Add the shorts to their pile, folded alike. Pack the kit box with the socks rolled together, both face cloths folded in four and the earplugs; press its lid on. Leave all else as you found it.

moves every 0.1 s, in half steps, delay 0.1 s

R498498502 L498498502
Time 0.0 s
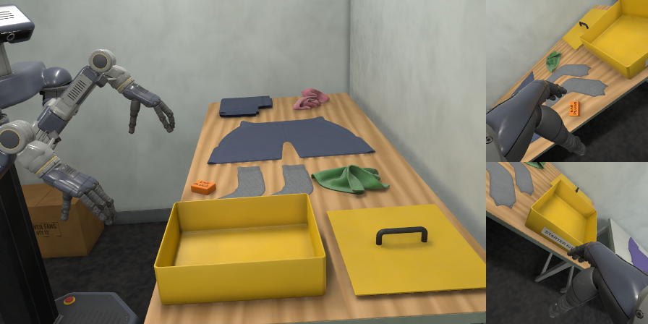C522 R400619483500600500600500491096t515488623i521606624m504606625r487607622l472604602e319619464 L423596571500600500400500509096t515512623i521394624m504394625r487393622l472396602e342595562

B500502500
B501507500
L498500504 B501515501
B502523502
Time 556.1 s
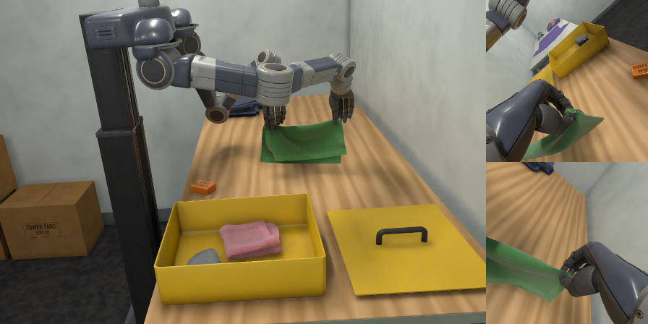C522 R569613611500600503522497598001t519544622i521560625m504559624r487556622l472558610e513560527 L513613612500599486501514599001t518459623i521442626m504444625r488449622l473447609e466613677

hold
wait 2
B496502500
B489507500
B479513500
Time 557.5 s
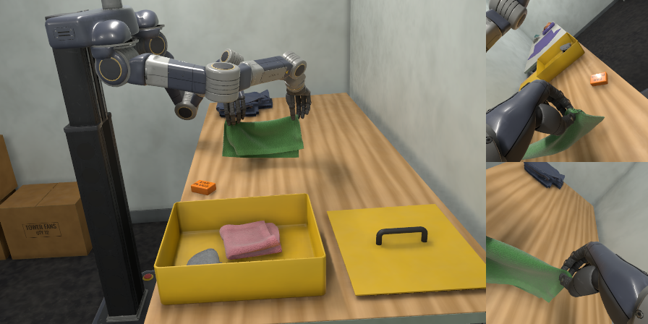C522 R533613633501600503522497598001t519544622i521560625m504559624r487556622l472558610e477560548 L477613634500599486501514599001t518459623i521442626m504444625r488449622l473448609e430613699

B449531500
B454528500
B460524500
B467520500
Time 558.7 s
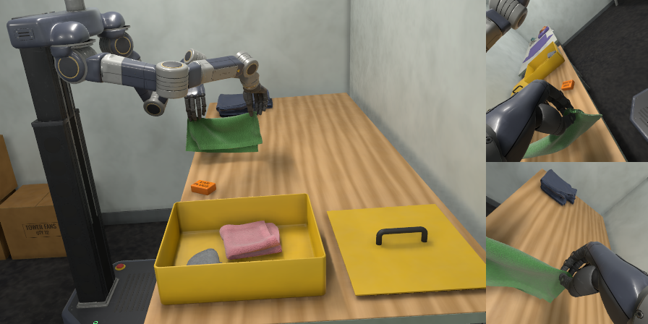C522 R499614654500600503522497598001t519544622i521560625m504559624r487556622l472558610e443560570 L444613655500599486501514599001t518459623i521442626m504444625r488449622l473448609e396613720

hold
hold
hold
hold
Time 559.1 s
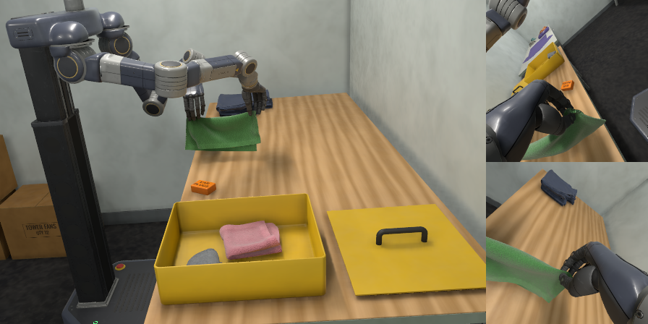C522 R498613654501600503522497598001t519544622i521560625m504559624r487556622l472558610e443560570 L443613655500599486501514599001t518459623i521442626m504444625r488449622l473448609e396613721

hold
hold
hold
hold
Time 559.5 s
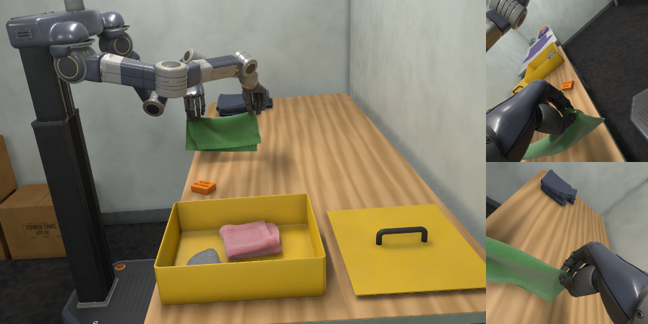C522 R499613654501600503522497598001t519544622i521560625m504559624r487556622l472558610e443560570 L443613655500599486501514599001t518459623i521442626m504444625r488449622l473448609e396613721

hold
hold
hold
hold
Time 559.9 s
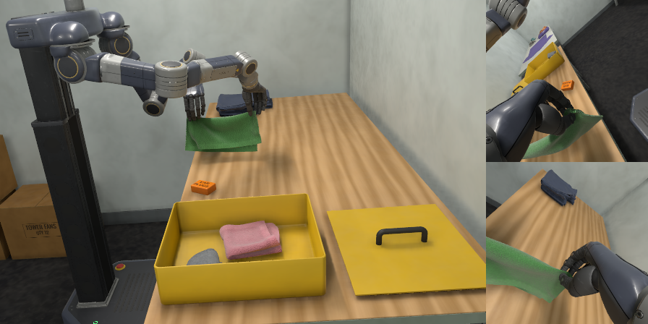C522 R499613654501600503522497598001t519544622i521560625m504559624r487556622l472558610e443560570 L443613655500599486501514599001t518459623i521442626m504444625r488449622l473448609e396613721

hold
hold
R500506504 L500508504502498500500
R503514510500502500500 L504516508
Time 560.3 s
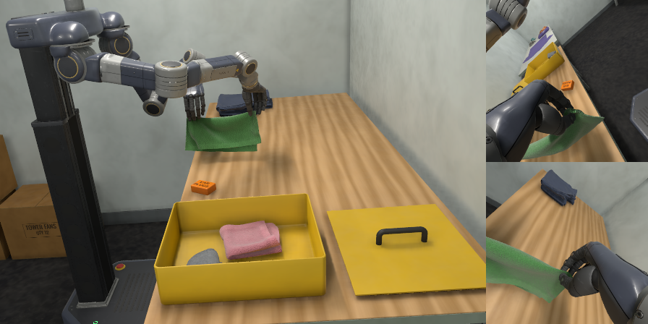C522 R499613654501600503522497598001t519544622i521560625m504559624r487556622l472558610e443560570 L443613655500599486501514599001t518459623i521442626m504444625r488449622l473448609e396613721

R503520510500504500500 L504520508504498500500
R505520510 L504520506504496500500
R504520506500502498500 L504520504504496500500
R502522502502504498500 L504522502504496500500
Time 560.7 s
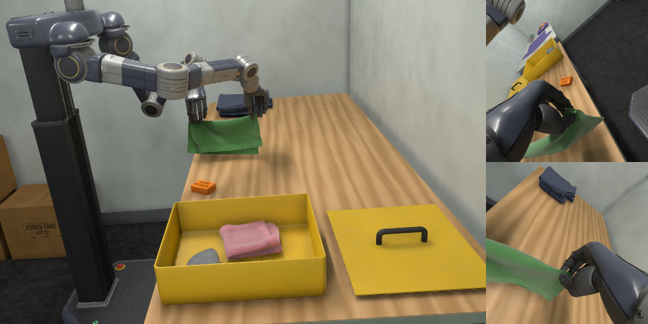C522 R500617656500600503524497597001t519544622i521560625m504559624r487556622l472558610e443562573 L444617657500599488499512599001t518459623i521442626m504444625r488449622l473448609e394614720

R502524498 L504524498506496500500
R504526494504502500500 L504526494508496500500
R504526494504502500500 L504526492508498500500
R502526492504502498500 L502526492508498500500i500512496
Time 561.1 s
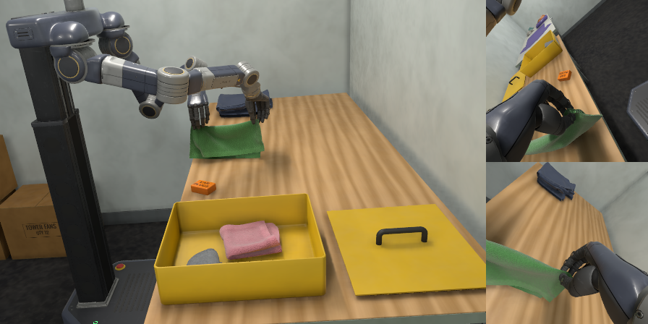C522 R501623657501600505526495597001t519544622i521560625m504559624r487556622l472558610e442566573 L446623657500600492496508600001t518459623i521442626m504444625r488449622l473448609e392615718

R499524490504502498500 L501524490506496500500
R499522488e494510494 L499522486506496500500
R499518484504500498500 L499520482506498500500t499484494m500506498
R499518478504500498500 L499518480506498500500r500501500
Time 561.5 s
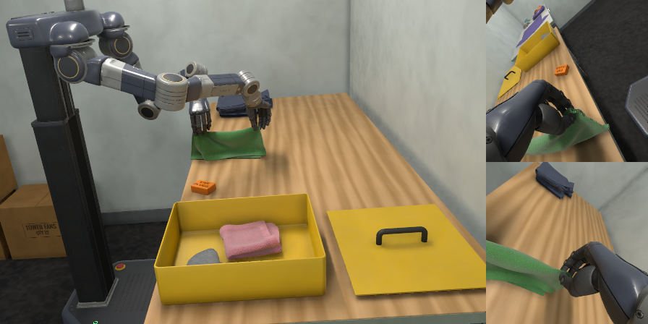C522 R502629655502600507527493596001t519544622i521560625m504559624r487556622l472558610e441569572 L446628655500600498493502600001t518460623i522443626m505444625r488449622l473448609e391615717

R496518474504500500500 L497518476506498500500
R496516472504500500500 L496518472i498513495m500506497l500501500
R496516470 L498516470504498500500t499483493
R496516470504500498500 L496516470506498500500
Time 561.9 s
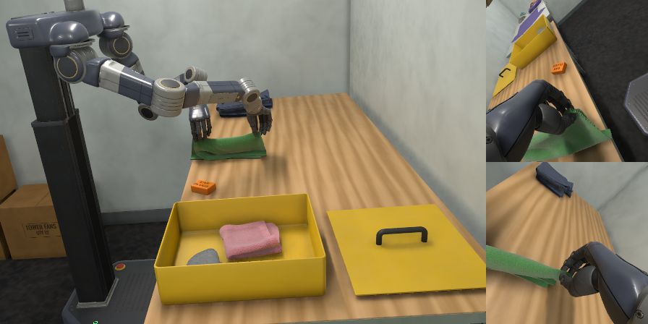C522 R502633650503599510527489596001t519544622i521560625m504559624r487556622l472558610e439573568 L446633650500600502492498600001t518460623i521443626m504444626r488450622l473448609e392616715

R496516470 L496516470506498500500
R496516470504500500500 L496516470506498500500
R496516472 L498516472504498500500
R496518474502500500500 L498518474504500500500
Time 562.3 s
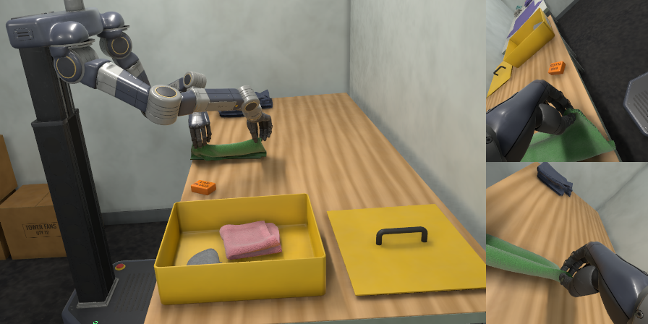C522 R502636643504599513527486595001t519544621i521560625m504559624r487556622l472558610e435577564 L446636644499600506491494599001t518460623i520443626m504445625r488450622l473449609e396615714

R497518476504500498500 L497518476504500500500
R497518476e491510490 L497518478504500500500
R497516478502500500500 L499518476504500500500
R499516478502500500500 L499518476504500500500
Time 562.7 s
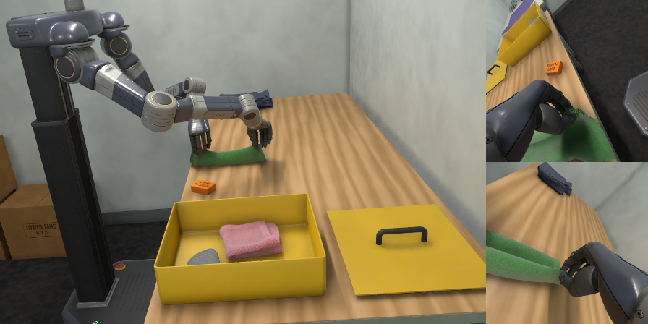C522 R501641638504599515527484595001t519544621i521560625m504559624r487556622l472558610e433580561 L446641638499600509491490599001t518460623i520443626m504445625r488450622l473449609e398615712

R497518478504500500500 L497516478504500500500
R497516478 L497516480504500500500
R497514480502500498500 L497516480504500500500
R497516480502500498500 L497516480504500500500
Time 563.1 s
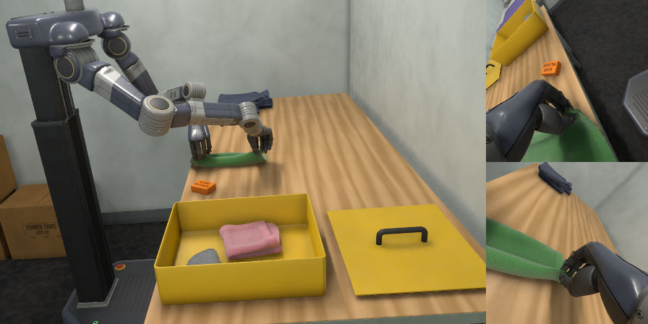C522 R501645633504598518527482595001t519544621i521560625m504559624r487556622l472558610e430583560 L446645633499599513491487599001t518460623i520443626m504445625r488450622l473449609e402614710

R497516482 L499514482
R499514482502500500500 L499514484504500500500
R499512484 L499514484
R497512484502500498500 L497512484502500500500
